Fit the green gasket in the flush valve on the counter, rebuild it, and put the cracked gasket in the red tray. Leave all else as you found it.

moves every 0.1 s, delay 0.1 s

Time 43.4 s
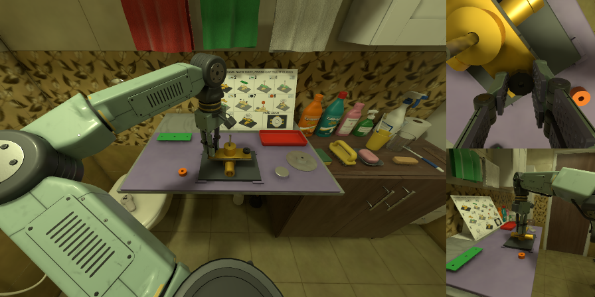C541 R491584348500600500457500410025e431541283

R499499500500443500500e499503501
R499499500500444500500e500498499
R499499500500443500500e500499499
R499499500500443500500e500501501
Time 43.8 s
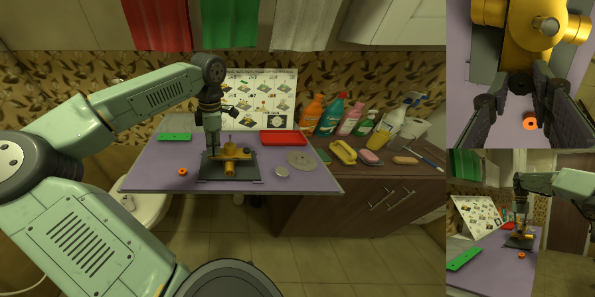C541 R491584348500600500540500408025e431541283

R499499500500443500500e500499499
R500499500500444500500e500500500
R500499500500443500500e500500500
R500499500500444500500e500499499
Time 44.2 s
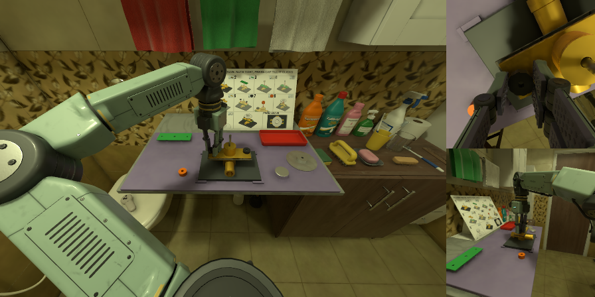C541 R491584348500600500596500470025e431541283

R500499500500442500500e500500500
R500499500500444500500e500499499
R500499500500443500500e500500500
R500499500500444500500e499504502
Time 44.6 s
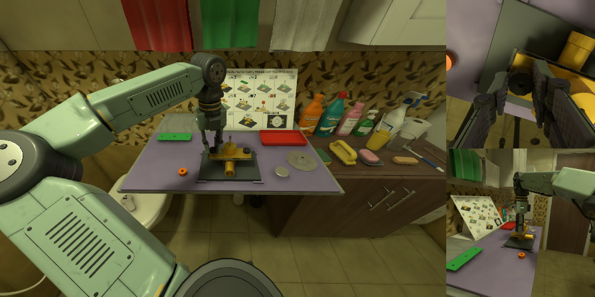C541 R491584348500600500584500554025e431541283

R500499500500444500500e500499499
R500499500500444500500e500498499
R500499500500444500500e501494496
R500499500500443500500e501496497
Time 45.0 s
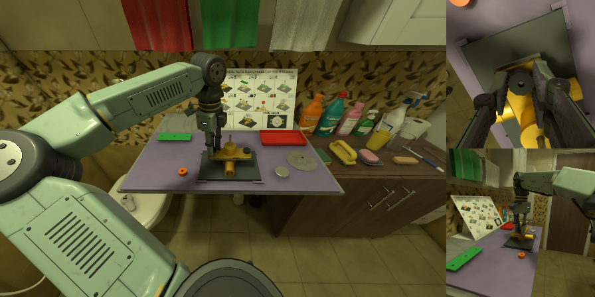C541 R491584348500600500514500599025e431540283

R500499500500448500500e502493496
R500499500500468500500
R500499500500488500500
hold
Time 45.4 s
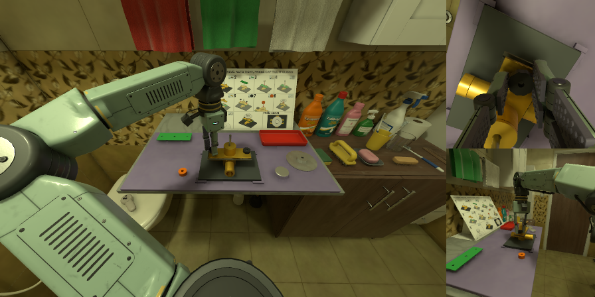C541 R491584348500600500455500589025e432537282

hold
R500499500500512500510
R500499501501526500509
R500499501500540500500
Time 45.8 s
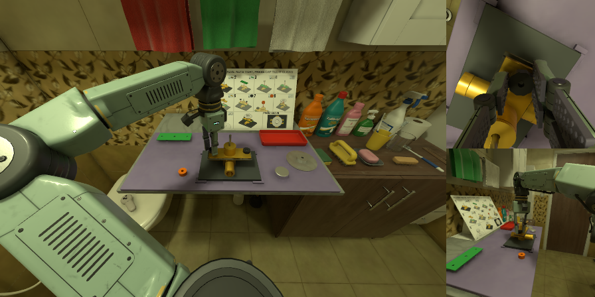C541 R491584348500600500466500594028e431540283

R500501500500551500500e494525513
R500501500500555500500
R500500500500556501500e498515509
R500500500500556501500e500507505
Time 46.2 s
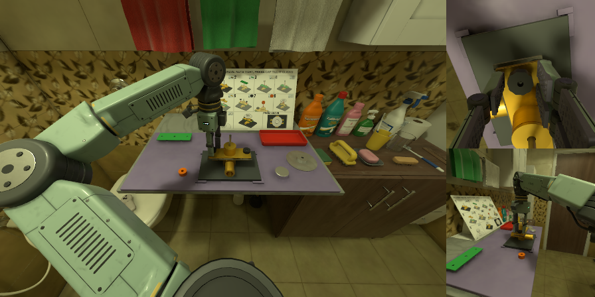C541 R491584348500600500541500591034e429549287

R500500499500557500500e500499499
R500500500500556500500e500501500
R500500500500556500500e500500500
R501500500500556500500e500499500
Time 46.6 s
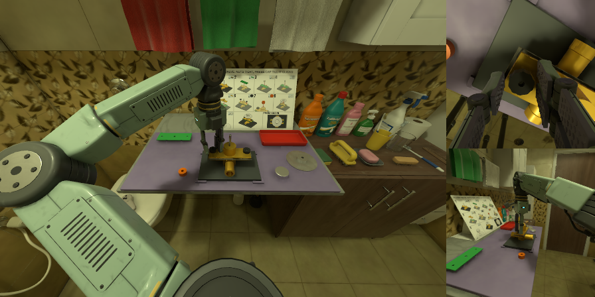C541 R491583348500600500596500529034e429549288

R500500500501557500500e500500500
R500500500501556500500e500499499
R500500500500556501500e500501501
R500500500500557501500e501499501
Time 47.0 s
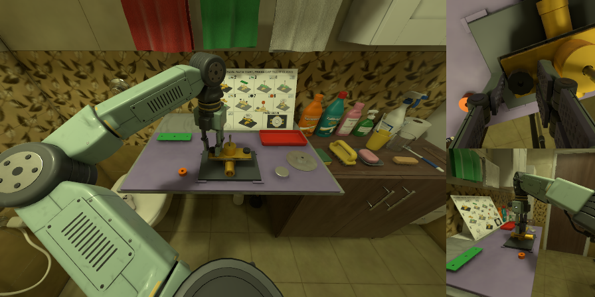C541 R491584348500600500584500446034e429549288

R500500500500556500500e500500500
R499500500500556500500e500499499
R500500500500556500500e500498499
R500500500500556500500e500502501
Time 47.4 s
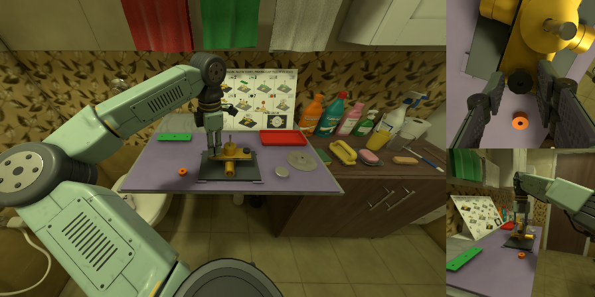C541 R491584348500600500515500401034e429549288

R500500500500557500500e500499499
R500500501500556500500e500501501
R500500500500558501500e501499501
R500500500500557501500e500500500
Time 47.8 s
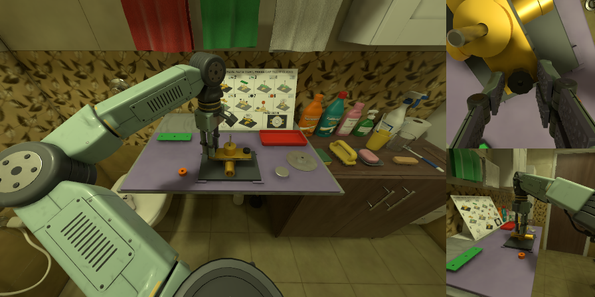C541 R491584348500600500434500425034e429549288

R500500500500556500500e500501500
R500500500500557500500e500498499
R500500500500556500500e500501501
R500500500500556500500
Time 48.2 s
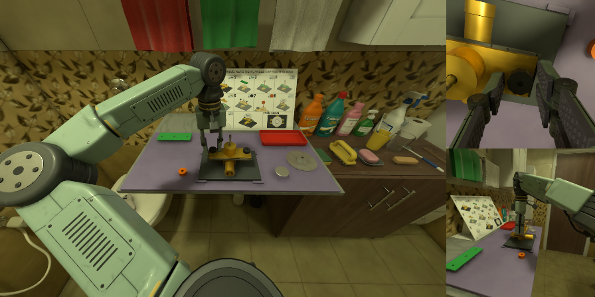C541 R491584348500600500400500502034e429550288

R500500500500552500500e500507504
R500500500500532500500e501495498
hold
R500500500500502500500
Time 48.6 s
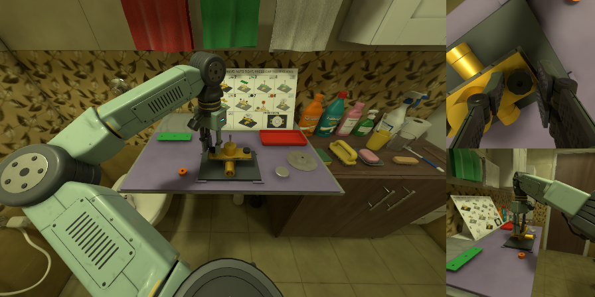C541 R491584348500600500418500557034e429551289

hold
hold
R500500499500487501476
R500500499500473501500
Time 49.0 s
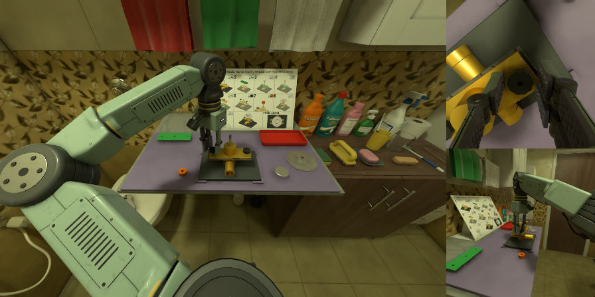C541 R491584348500600500418500557034e429550288

R500500500500460500500
R501500500500450499500e504477487
R500500500500445500500
R500500500500444500500e502489494
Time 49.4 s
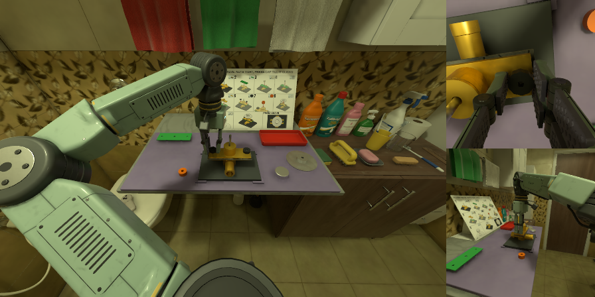C541 R491584348500600500400500495025e431541283

R500500500500443500500e499503501
R500500500500442500500e500500500
R500500500500442500500e500500500
R500500500500444500500e499503501
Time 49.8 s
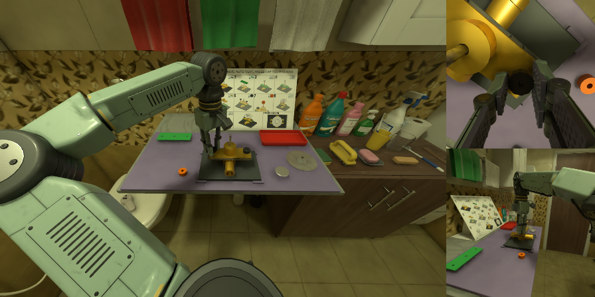C541 R491584348500600500439500421025e431541283

R499500500500443500500e500499499
R499500500501443500500e499500499
R499500500501444500500e499502500
R499500500500444500500e500499499
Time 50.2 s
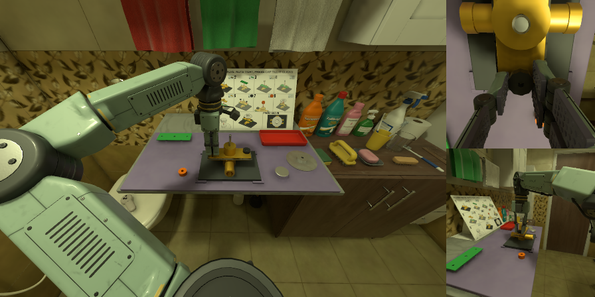C541 R491584348500600500520500402025e431541284

R499500500500443500500e500499499
R499500500501442500500e499500499
R499500500501443500500e499500499
R499500500500444500500e500500499
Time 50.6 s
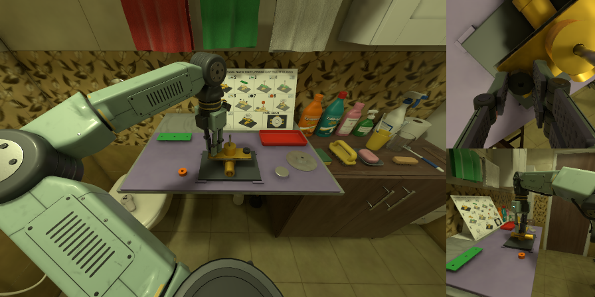C541 R491584348500600500588500452025e431541283

R499500500500444500500e500499498
R500500500500444500500e499501499
R500500500500443500500e498504502
R500500500500443500500e500499499
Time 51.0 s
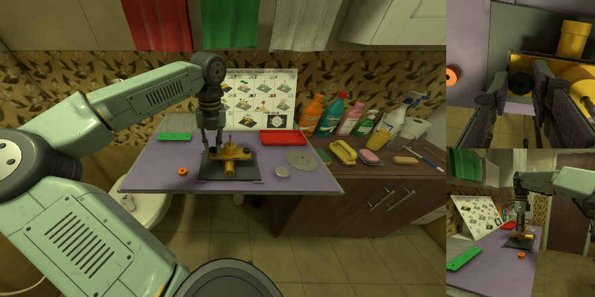C541 R491583348500600500594500535025e431541284

R500500500500443500500e500499499
R500500500500442500500e498503500
R500500500500443500500e499499498
R500500500501444500500e500499499
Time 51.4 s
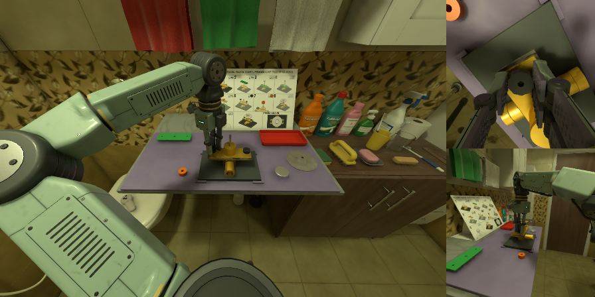C541 R491584348500600500534500594025e431541283

R500500500501442500500e501494496
R500500500500447500500
R500500500500467500500
R500500500501489500500
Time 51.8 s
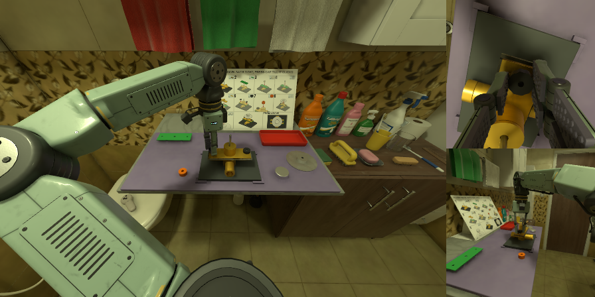C541 R491584348500600500457500590025e432536281

hold
hold
R500500500500512500510
R500500500500526500509
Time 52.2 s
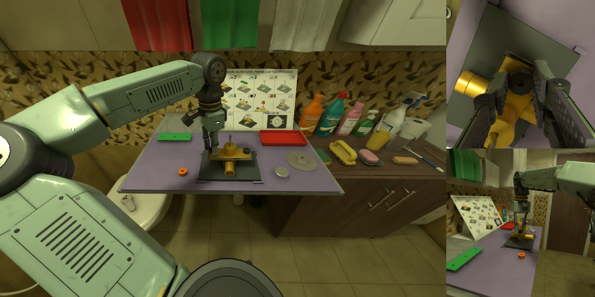C541 R491584348500600500456500590025e432537281

R500500500501540500500
R500500500501551500500e494525513
R500500500500555500500
R500501501500557501500
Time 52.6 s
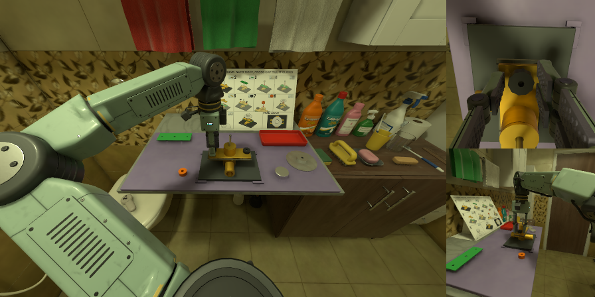C541 R491583348500600500519500598034e429547286

R500500500500556501500e499510506
R500500499500555500500e500503502
R500500500500556500500e500500500
R500500500500558501500e500498499
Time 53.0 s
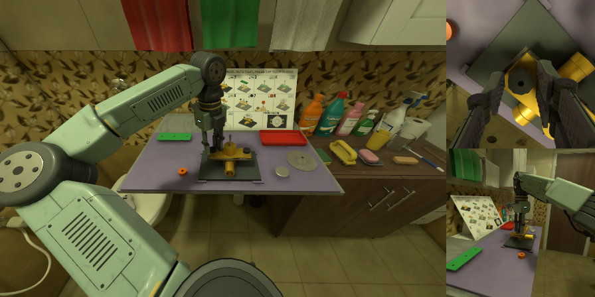C541 R491583348500600500586500550034e429550288

R500500500500557501500e500501501
R500500500500557500500e500499499
R500500501500557500500e500500500
R500500500500557500500e500499499
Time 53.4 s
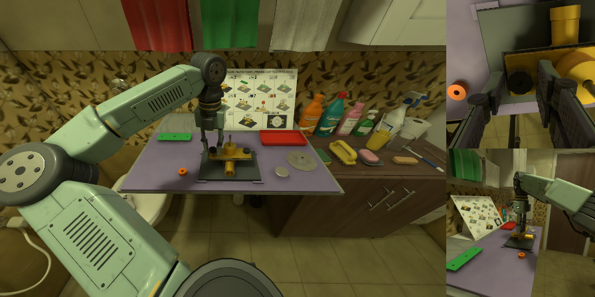C541 R491583348500600500594500467034e429549288

R500500500500556500500e500499499
R500500500500556500500e500501501
R500500500500556500500e500499500
R500500500500557500500e500502501
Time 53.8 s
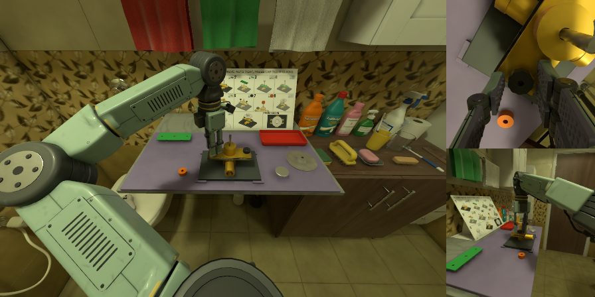C541 R491583348500600500536500407034e429549288

R500500500500557500500e500499499
R500500500500556500500e500500500
R500500500501557501500e500500500
R500500500501556500500e500499499
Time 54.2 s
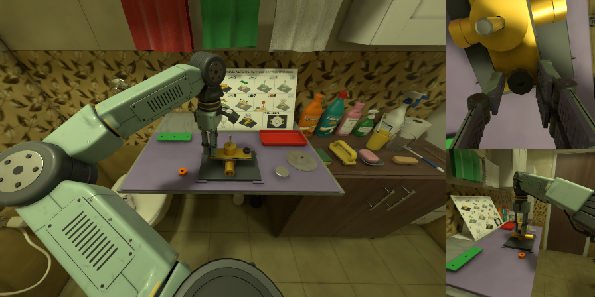C541 R491583348500600500453500412034e429550288

R500500500500557500500e500501501
R500500500500557501500e500498499
R500500500500556501500e500500500
R500500500500556500500e500500500
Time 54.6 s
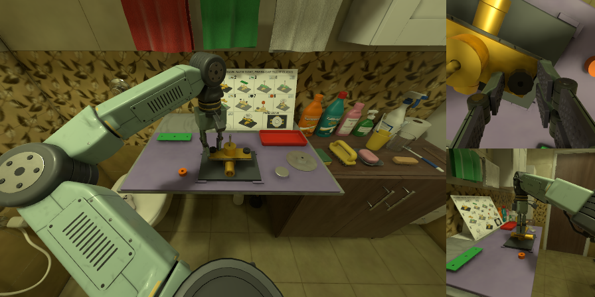C541 R491584348500600501402500479034e429549288

R500500500500556500500e500506504
R500500500500552501500
R500500500500533500500
R500500500500511500500
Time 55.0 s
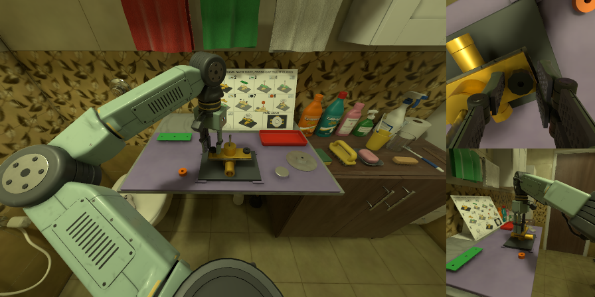C541 R491584348500600500416500554034e429554290

R500500500
hold
R500500500500498500476
R500500500500488500500
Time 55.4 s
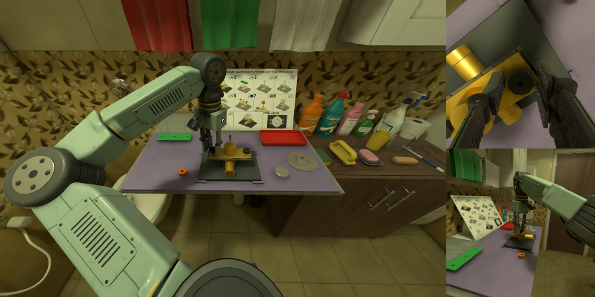C541 R491584348500600501418500557034e429554290

R500500500499475500500
R500500500499461500500
R500500500500450500500e502478487
R500500500500445500500
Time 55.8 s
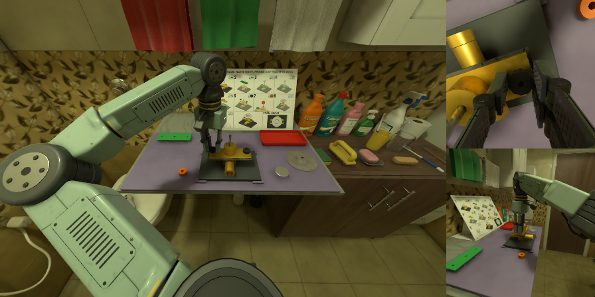C541 R491584348500600500401500516025e430547287

R500500500500443500500
R500500500500444500500e502488493
R500500500500444500500e501495497
R500500500500444500500e500497498
